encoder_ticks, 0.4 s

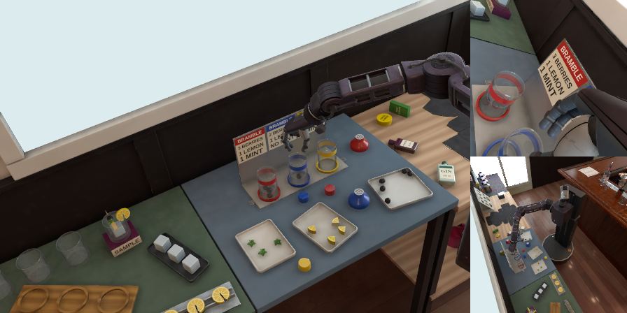R joints 93 28 -105 74 -101 44 -151, 642 -72 134, 0 0 -100, 91 42 0, 27, tips 13 20 105, 20 59 106, 5 59 105, -8 34 55, -18 33 50. Torso joints 548. Base. Camera -58 633 966, 63 -44 -64, -66 -74 -14
3104,2367,858,2885,898,2547,326,27,13,20,105,20,59,106,5,59,105,-8,34,55,-18,33,50,548,0,0,2048

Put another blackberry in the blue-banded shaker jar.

3106,2367,859,2885,902,2550,324,32,12,13,106,19,68,108,5,53,102,-8,34,55,-18,33,50,548,0,0,2048
